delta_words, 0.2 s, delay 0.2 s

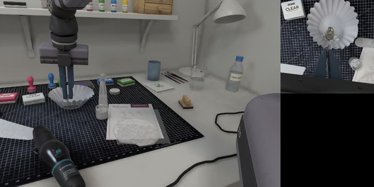R -223 274 597, -9 98 16, 97 5 23, 6. Camera 356, 2 40 92, 100 -5 0

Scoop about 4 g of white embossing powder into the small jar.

R right 27 up 17 near 60 tipaway 5 cw 13 tipright 1 close 6
